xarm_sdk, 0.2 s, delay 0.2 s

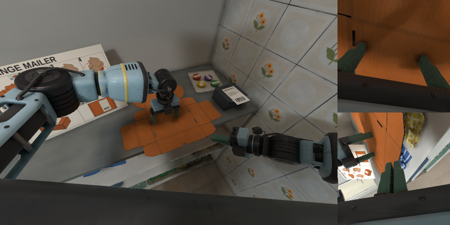R 419 -162 42, 40 77 -50, -23 -45 -87, 3. L 526 46 18, -1 1 -100, 43 -90 -1, 99. Base. Head 4 50. Camera 162 5 503, 64 4 -77, 7 -100 0
right.set_servo_cartesian([419.5, -162.3, 42.4, -120.0, -0.1, -27.2])
right.set_gripper_position(22)
left.set_servo_cartesian([526.3, 45.6, 17.7, -179.2, 0.5, 25.7])
left.set_gripper_position(764)
base.move(0.0, 0.0, 0.0)
head.move(3.8, 50.5)

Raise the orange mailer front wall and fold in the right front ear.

right.set_servo_cartesian([422.7, -148.8, -9.8, -113.6, -0.3, -26.6])
right.set_gripper_position(0)
left.set_servo_cartesian([526.1, 46.1, 6.4, -179.2, 0.5, 25.7])
base.move(0.1, -0.1, 0.0)
head.move(4.0, 50.5)
